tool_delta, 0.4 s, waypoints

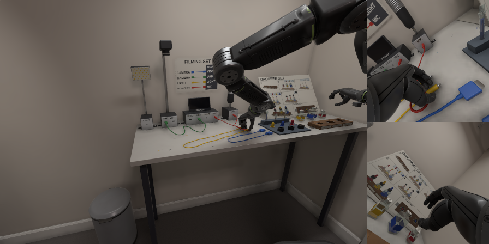R 813 198 819, 3 69 72, -13 -71 69, 30, tips 12 18 104, 20 61 105, 5 61 105, -8 33 56, -18 33 50. L 342 328 784, 10 99 4, 41 0 -91, 17, tips 13 -26 104, 20 -55 105, 5 -54 105, -8 -34 55, -18 -33 50. Base. Camera 1164, -1 33 94, 100 4 0

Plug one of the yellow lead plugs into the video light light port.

R501500500500501500500t500500500i500500500m500500500r500500499l500500500 L500500503500500500501t500502501i500501500m500499499r500500501l499500501 B500500500
